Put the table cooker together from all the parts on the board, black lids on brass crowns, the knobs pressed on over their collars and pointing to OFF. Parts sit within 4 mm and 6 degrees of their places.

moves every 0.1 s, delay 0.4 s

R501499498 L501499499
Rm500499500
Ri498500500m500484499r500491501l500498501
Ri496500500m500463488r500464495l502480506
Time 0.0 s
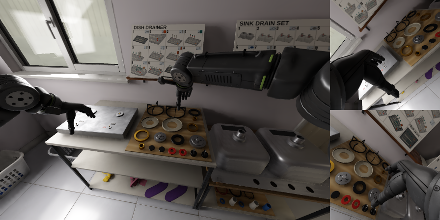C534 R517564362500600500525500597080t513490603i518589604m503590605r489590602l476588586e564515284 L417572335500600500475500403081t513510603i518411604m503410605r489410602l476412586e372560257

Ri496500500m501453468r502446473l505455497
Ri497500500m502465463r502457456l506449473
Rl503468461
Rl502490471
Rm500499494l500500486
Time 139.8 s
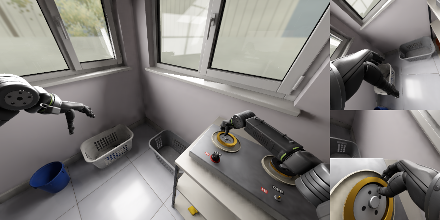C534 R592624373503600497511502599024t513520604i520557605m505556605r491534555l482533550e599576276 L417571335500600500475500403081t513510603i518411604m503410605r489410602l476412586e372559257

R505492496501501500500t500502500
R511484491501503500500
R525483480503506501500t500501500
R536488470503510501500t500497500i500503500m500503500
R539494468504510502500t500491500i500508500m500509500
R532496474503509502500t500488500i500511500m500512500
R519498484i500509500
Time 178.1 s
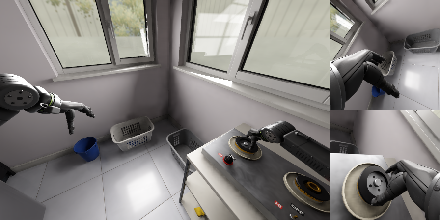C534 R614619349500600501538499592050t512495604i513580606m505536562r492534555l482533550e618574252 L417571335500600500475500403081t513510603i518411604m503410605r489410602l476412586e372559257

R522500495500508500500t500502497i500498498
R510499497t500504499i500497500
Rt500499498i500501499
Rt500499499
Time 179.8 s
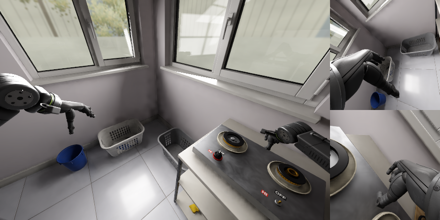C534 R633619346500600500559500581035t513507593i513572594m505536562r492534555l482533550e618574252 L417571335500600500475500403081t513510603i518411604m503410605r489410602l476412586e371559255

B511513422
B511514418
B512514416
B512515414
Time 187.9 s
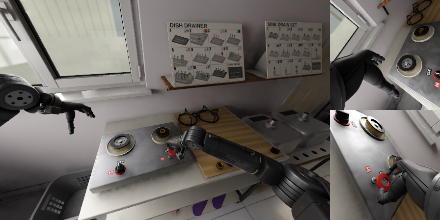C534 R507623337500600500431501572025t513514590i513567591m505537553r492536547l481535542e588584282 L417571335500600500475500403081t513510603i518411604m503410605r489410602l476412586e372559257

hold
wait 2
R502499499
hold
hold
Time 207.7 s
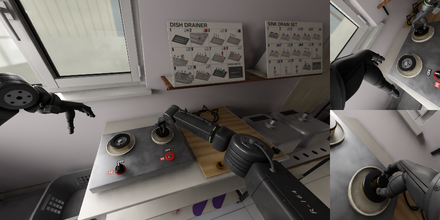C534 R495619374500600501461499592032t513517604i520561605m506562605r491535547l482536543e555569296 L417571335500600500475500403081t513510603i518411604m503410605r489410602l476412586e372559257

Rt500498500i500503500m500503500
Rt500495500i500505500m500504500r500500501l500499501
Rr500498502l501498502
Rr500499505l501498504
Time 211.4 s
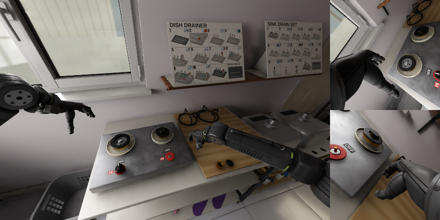C534 R541623348500600502461498592045t513510605i520568605m506568605r491534555l482533550e604571273 L417571335500600500475500403081t513510603i518411604m503410605r489410602l476412586e372559257

R541511476
R530510483
R516507490
hold
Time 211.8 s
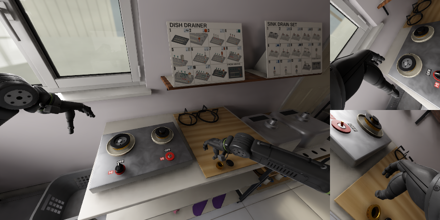C534 R560627337500600502461498592045t513510605i520568605m506568605r491534555l482533550e616570257 L417571335500600500475500403081t513510603i518411604m503410605r489410602l476412586e372559257

hold
hold
hold
hold
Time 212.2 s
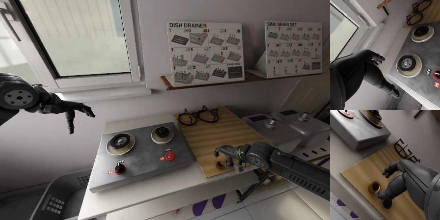C534 R572631330499600501461498592045t513510605i520568605m506568605r491534555l482533550e621570247 L417571335500600500475500403081t513510603i518411604m503410605r489410602l476412586e371559258

hold
R500500500
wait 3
R500506499500499501500
R500513499
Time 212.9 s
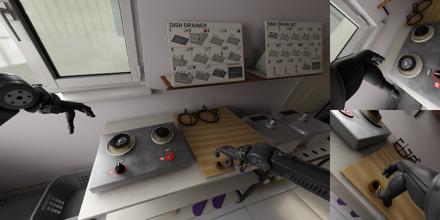C534 R572631330500600501461499592045t513510605i520568605m506568605r491534555l482533550e621570247 L417571335500600500475500403081t513510603i518411604m503410605r489410602l476412586e372559258

R500519499
R500520500
R500517499
R500512499
R500506499501500500500
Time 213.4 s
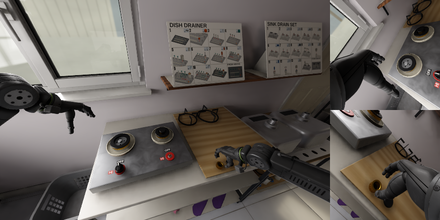C534 R571634330499600501460499592045t513510605i520568605m506568605r491534555l482533550e620572248 L417571335500600500475500403081t513510603i518411604m503410605r489410602l476412586e372559258

hold
R500500499
Rt500503500i500497500m500498500
Rt500505500i500495500m500495500
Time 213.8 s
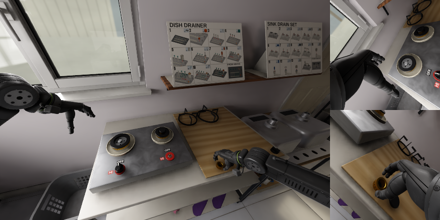C534 R571640330499600501460499592045t513510605i520568605m506568605r491534555l482533550e619574248 L417571335500600500475500403081t513510603i518411604m503410605r489410602l476412586e372559258

hold
Rt500505500i500495500m500495500
Rt500504500i500495500m500495500
Rt500504500
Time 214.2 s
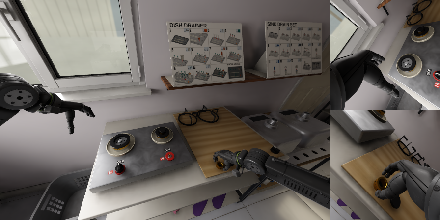C534 R571640330499600502460498592041t513512605i520566605m506566605r491534555l482533550e619574248 L417571335500600500475500403081t513510603i518411604m503410605r489410602l476412586e372559258

Rt500499500i500496500m500495500
Rt500501500i499500500m499500500
Rt500507499i499498500m500498500r500500499l500500499
Rt501514497i499497499m500497498r500500498l500500498
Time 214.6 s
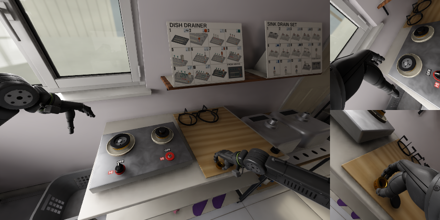C534 R571640330499600502460498592032t513516605i520561605m506561605r491534555l482533550e619574248 L417571335500600500475500403081t513510603i518411604m503410605r489410602l476412586e372559258

Rt501515497i499495499m500494498r500500497
Rt501513497i499494499l501500498
Ri499492498m500492498r500500498l501500498
Rr500500498
Rt500513497r500500498l500500498
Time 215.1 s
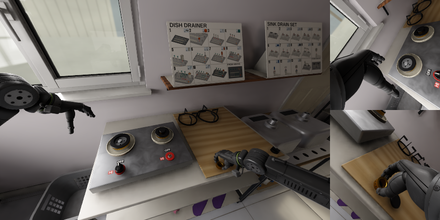C534 R571640330499600502460498592029t513518604i520560605m505560605r492534554l482533549e619574248 L417571335500600500475500403081t513510603i518411604m503410605r489410602l476412586e372559258

hold
R500498499i500494499r500500498l500500498
R501491500
R502482502
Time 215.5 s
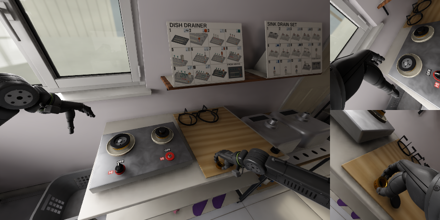C534 R571640330499600502460498592028t513518604i520559605m505559605r492533551l483533547e619574248 L417571335500600500475500403081t513510603i518411604m503410605r489410602l476412586e372559258

R505472508r500501499l500501499e502485503
R509465515
R513459522
R514455526
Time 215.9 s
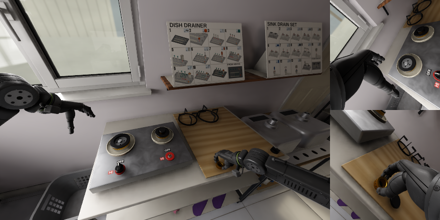C534 R571639331499600502460498592028t513518604i521559605m506559605r492533549l482533545e620573248 L417571335500600500475500403081t513510603i518411604m503410605r489410602l476412586e371559258

R514454527r500501499l500501499
R513457525
R511465520
R508474514
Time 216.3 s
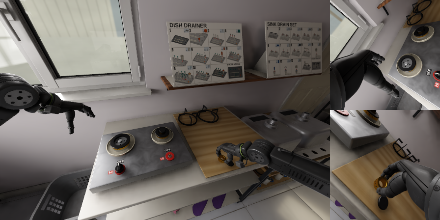C534 R575627336499600502460498592028t513518604i521559605m506559605r492534548l482534544e620567251 L417571335500600500475500403081t513510603i518411604m503410605r489410602l476412586e372559258

R505485508t501513497m499493498r499501499
hold
hold
hold
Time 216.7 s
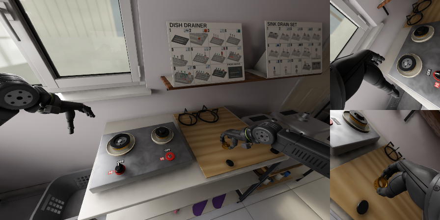C534 R579613344499600501460498592028t513518604i521559605m506559605r492535548l482535543e618564255 L417571335500600500475500403081t513510603i518411604m503410605r489410602l476412586e372559257

hold
B500500505
B500499513
B500498523
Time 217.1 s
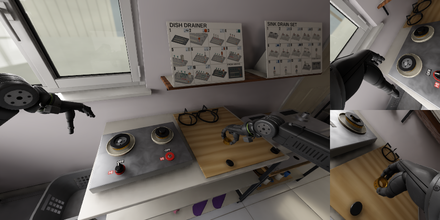C534 R580611346499600502460498592028t513518604i521559605m505559605r491536547l482535543e618563255 L417571335500600500475500403081t513510603i518411604m503410605r489410602l476412586e371559257

B500497532
B501497542
B501497551
R500499499 B501496558
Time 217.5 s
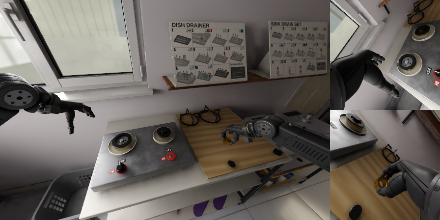C534 R580611346499600502460498592028t513519604i521559605m505560605r491536547l482535543e618563255 L417571335500600500475500403081t513510603i518411604m503410605r489410602l476412586e371559257

B501495565
B501495571
B501495576
B501495580
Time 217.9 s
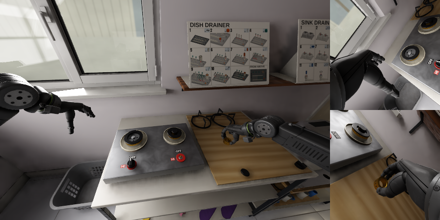C534 R580611346499600502460498592028t513519604i521559605m505560605r491536547l482535543e618563255 L417571335500600500475500403081t513510603i518411604m503410605r489410602l476412586e371559257

B501494583
B501494585
B501494585
B501494585
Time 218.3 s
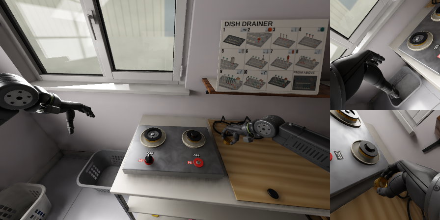C534 R580611346499600502460498592028t513519604i521559605m505559605r491536547l482535543e619563252 L417571335500600500475500403081t513510603i518411604m503410605r489410602l476412586e372559261

B501494584
B501494581
B501495576
B501495571
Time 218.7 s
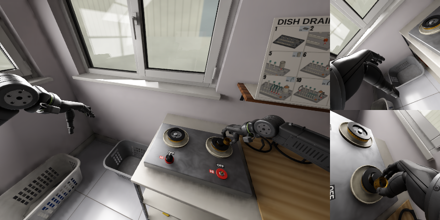C534 R580611346499600502460498592028t513519604i521559605m505559605r491536547l482535543e619563251 L417571335500600500475500403081t513510603i518411604m503410605r489410602l476412586e372559261

B501495566
B501496559
B501497551
B500497543
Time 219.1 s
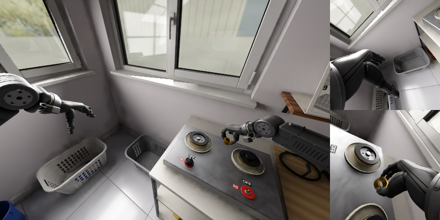C534 R580611346499600502460498592028t513519604i521559605m505560605r491536547l482535543e619563252 L417571335500600500475500403081t513510603i518411604m503410605r489410602l476412586e372559261

B500497534
Ri498493499 B500498524
B500499514
hold
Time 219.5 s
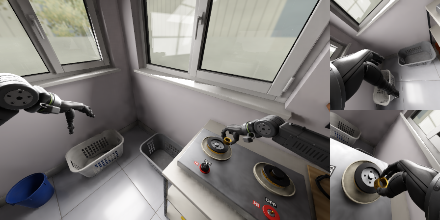C534 R580611346499600502460498592028t513519604i521559605m505560605r491536547l482535543e618563253 L417571335500600500475500403081t513510603i518411604m503410605r489410602l476412586e372559259

hold
hold
hold
R501507495499500501500
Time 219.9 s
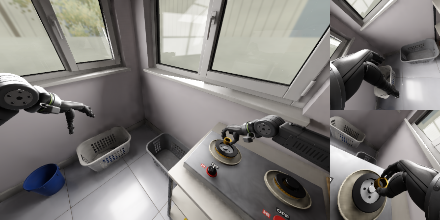C534 R580611346499600502460498592028t513518604i520559605m504559605r491536547l482535543e618563255 L417571335500600500475500403081t513510603i518411604m503410605r489410602l476412586e371559257

R502514492499500502500
R502519492
R502518493499500501500
R502515496
R501511498
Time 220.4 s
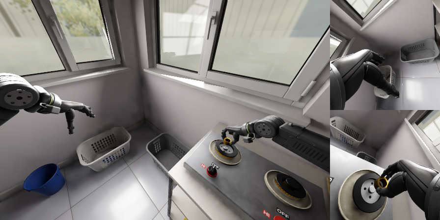C534 R580612345498600501460498592028t513518604i520559605m504559605r491536547l482535543e618563255 L417571335500600500475500403081t513510603i518411604m503410605r489410602l476412586e372559257

R500509499
R500508499t501510498i499495498m501495498
Rt500503500i500498500m500498500
Rt500499500i500501500m500501500
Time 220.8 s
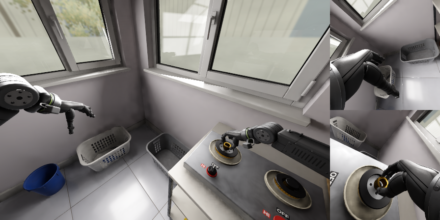C534 R580619344497600500460499592028t513518604i520559605m504559605r491536547l482535543e618566254 L417571335500600500475500403081t513510603i518411604m503410605r489410602l476412586e371559257

Rt500499500i500501500
Rt500498500i500502500m500502500
Rt500498500i500502500m500502500
Rt500495500i500507500m500506500r500499501l500500501
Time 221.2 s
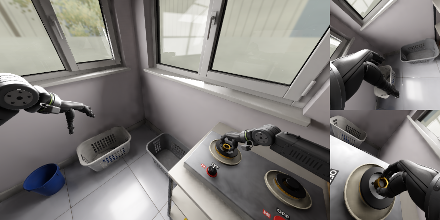C534 R580621344497600500460499592030t513517605i520560606m505560605r491536547l482535543e618567254 L417571335500600500475500403081t513510603i518411604m503410605r489410602l476412586e371559257

Rr501498503l500500502
Rr500499505l500499503
Ri500501500m501501500l501498505
Rr500500502
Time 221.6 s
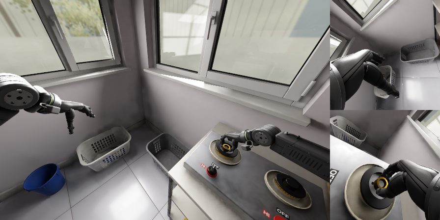C534 R581621344497600500460499592036t513515605i520563606m505563605r491535547l481535543e618567254 L417571335500600500475500403081t513510603i518411604m503410605r489410602l476412586e372559257

Rr500500502l500500502
R500499499l500500501
Rr500500502l500500501
R500498499
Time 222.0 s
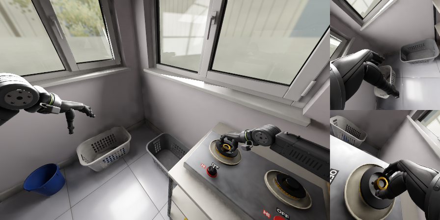C534 R580621344497600500460499592043t513511605i520567605m505567605r491534552l482533548e618567254 L417571335500600500475500403081t513510603i518411604m503410605r489410602l476412586e372559258

Rr500500502
R500498499
Rl501500501
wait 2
R504490495
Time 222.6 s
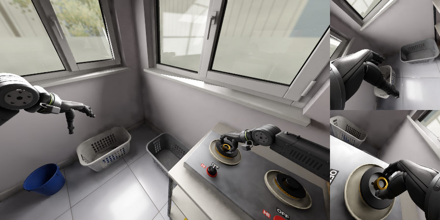C534 R580620344497600500460499592043t513511605i520567605m506567605r492534554l482533549e618567254 L417571335500600500475500403081t513510603i518411604m503410605r489410602l476412586e372559258

R509483489500499500500
R521485475501497500500
R532495461501495500500t500498500i500503500m500503500
R543504454500493500500t500497500m500504500
R551507454500493500500t500497500i500503500m500503500
R557509461500493500500
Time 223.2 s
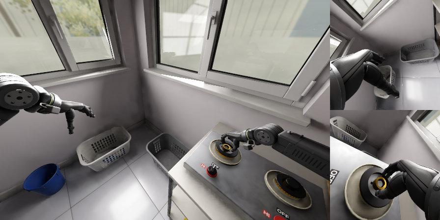C534 R582617342497600500460499592043t513511605i520567605m506567605r491534555l482533550e620565250 L417571335500600500475500403081t513510603i518411604m503410605r489410602l476412586e372559257

R562509469500493499500
R565509482500493499500e502499485
R567508493500493499500e500500503
R566509501500493499500
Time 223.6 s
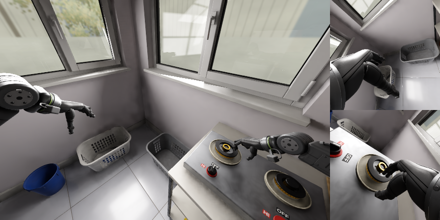C534 R594617329497600501454498589048t513509605i520570606m506570605r491534555l482533550e624565237 L417571335500600500475500403081t513510603i518411604m503410605r489410602l476412586e371559258

R563508506501493499500
R552507507501494499500
R539506505501496499500
R522504503
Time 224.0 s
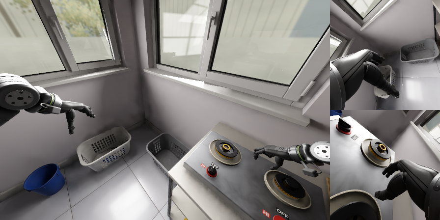C534 R616621321497600501447498585049t513508605i520570606m506570605r491534555l482533550e625565230 L417571336500600500475500403081t513510603i518411604m503410605r489410602l476412586e371559258

hold
hold
hold
hold
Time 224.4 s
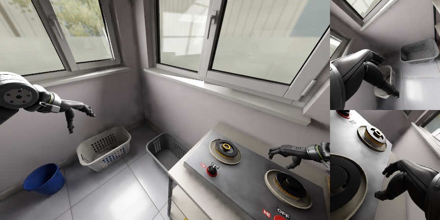C534 R635623323497600502441497581049t513508605i520570606m506570605r491534555l482533550e624567238 L417570335500600500475500403081t513510603i518411604m503410605r489410602l476412586e371559258

hold
B499498494
R500499499 B496494484
R501500498500499500500 B493489472
R502500497 B490485461
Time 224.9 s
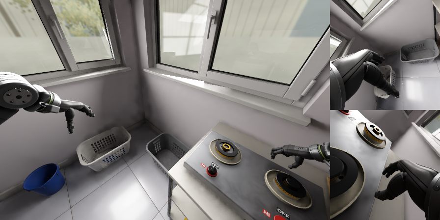C534 R638623324498600502441498580049t513508605i520570606m506570605r491534555l482533550e623567240 L417570335500600500475500403081t513510603i518411604m503410605r489410602l476412586e371559258

B487481450
B484478440
B482475433
B480473427
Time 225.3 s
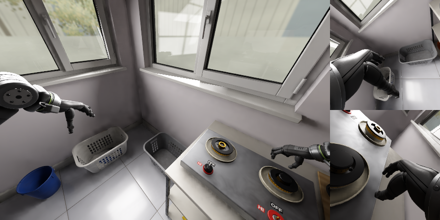C534 R638623323499600501440498580049t513508605i520570606m506570605r491534555l482533550e625567237 L417571335500600500475500403081t513510603i518411604m503410605r489410602l476412586e374559258

B479472422
B478471418
B478470417
B478470418
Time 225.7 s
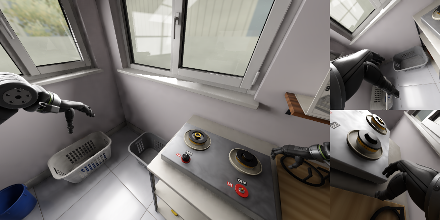C534 R638623323498600501440498580049t513508605i520570606m506570605r491534555l482533550e623567240 L417570335500600500475500403081t513510603i518411604m503410605r489410602l476412586e371559257

B479471421
B480473426
B482475432
B484478439
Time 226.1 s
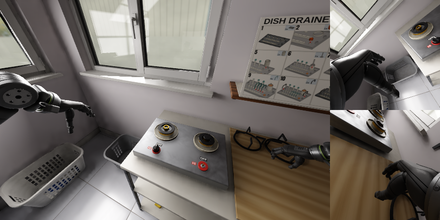C534 R638623323498600501440498580049t513508605i520570606m506570605r491534555l482533550e623567240 L417570335500600500475500403081t513510603i518411604m503410605r489410602l476412586e371559258

B486481447
B489485458
B492488469
B495493481
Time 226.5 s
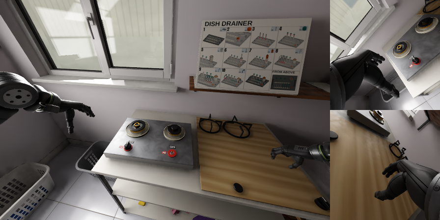C534 R637624323498600502440498580049t513508605i520570606m506570605r491534555l482533550e622567240 L417570335500600500475500403081t513510603i518411604m503410605r489410602l476412586e371559258

hold
hold
hold
hold
